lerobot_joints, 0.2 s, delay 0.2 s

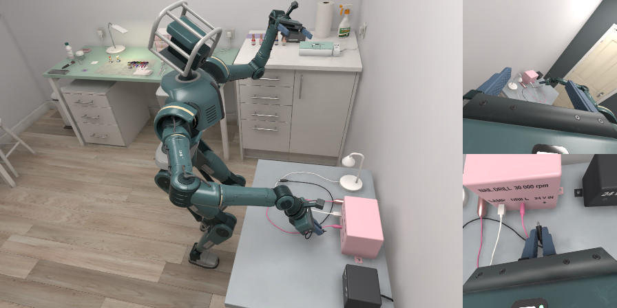R joints 95 69 -110 90 -98 38 15, 583 -407 74, 60 11 -79, 19 -98 1, 11. L joints 57 51 6 103 -71 78 5, 445 275 487, 52 -85 -7, -80 -51 32, 110. Torso joints 338. Base. Camera 489 -1061 962, -21 73 -65, 97 22 -7
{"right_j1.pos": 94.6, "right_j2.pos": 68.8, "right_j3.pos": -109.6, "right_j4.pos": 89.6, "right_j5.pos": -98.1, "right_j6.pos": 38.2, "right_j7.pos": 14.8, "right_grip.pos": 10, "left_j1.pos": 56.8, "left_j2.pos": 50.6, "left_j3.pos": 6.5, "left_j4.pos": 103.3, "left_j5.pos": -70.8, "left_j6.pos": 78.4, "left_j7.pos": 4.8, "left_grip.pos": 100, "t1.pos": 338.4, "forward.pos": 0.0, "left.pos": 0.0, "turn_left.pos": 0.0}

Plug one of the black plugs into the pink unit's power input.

{"right_j1.pos": 92.3, "right_j2.pos": 61.9, "right_j3.pos": -111.4, "right_j4.pos": 83.2, "right_j5.pos": -107.9, "right_j6.pos": 37.1, "right_j7.pos": 33.5, "right_grip.pos": 0, "left_j1.pos": 56.5, "left_j2.pos": 50.6, "left_j3.pos": 6.7, "left_j4.pos": 103.5, "left_j5.pos": -70.8, "left_j6.pos": 78.4, "left_j7.pos": 4.8, "left_grip.pos": 100, "t1.pos": 339.5, "forward.pos": 0.0, "left.pos": 0.0, "turn_left.pos": 0.0}
